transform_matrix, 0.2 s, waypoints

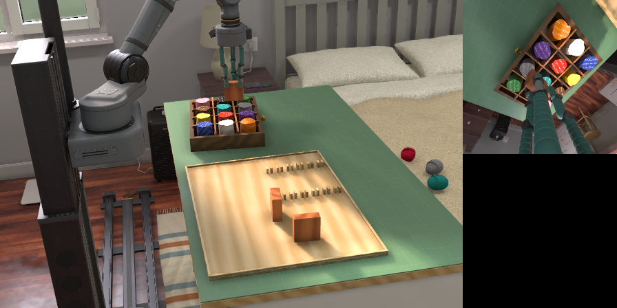R 482 356 165, 0 0 -100, -24 -97 1, 37. Base. Camera 158 -1614 861, 14 89 -44, 98 -18 -5
matrix: 0.972 -0.235 -0.003 0.482 -0.235 -0.972 -0.004 0.356 -0.002 0.005 -1.000 0.165; gripper: 0.037
base: 0.000 0.000 0.000

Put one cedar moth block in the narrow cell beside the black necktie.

matrix: 0.983 -0.184 0.000 0.473 -0.184 -0.983 0.004 0.409 0.000 -0.004 -1.000 0.163; gripper: 0.030
